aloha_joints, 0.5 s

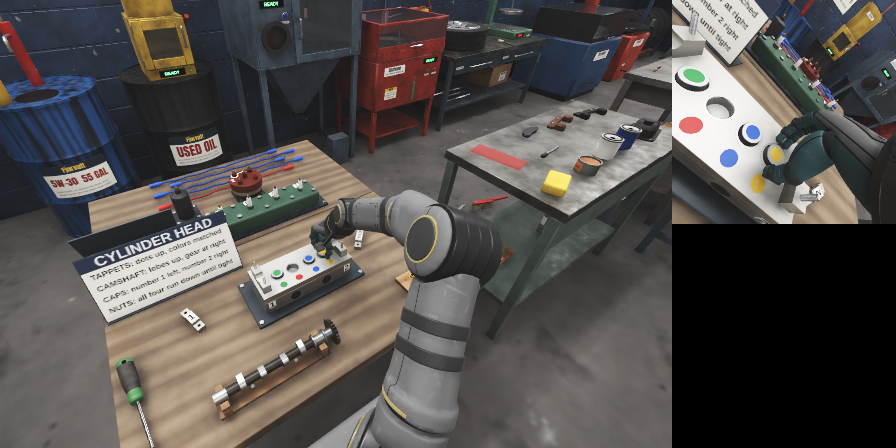R joints 62 39 42 99 -16 19 -20, 539 -188 83, 0 0 -100, 100 0 0, 34, tips 13 15 105, 20 62 106, 6 62 106. Torso joints 535. Base. Camera 11 112 696, 64 -41 -65, -54 -84 0
[1.076, 0.673, 0.738, 1.720, -0.279, 0.335, -0.350, 0.43, 0.013, 0.015, 0.105, 0.020, 0.062, 0.106, 0.006, 0.062, 0.106, 0.535, 0.000, 0.000, 0.000]

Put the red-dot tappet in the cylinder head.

[1.115, 0.612, 0.791, 1.700, -0.243, 0.418, -0.358, 0.45, 0.013, 0.015, 0.105, 0.020, 0.064, 0.105, 0.006, 0.064, 0.105, 0.535, 0.000, 0.000, 0.000]
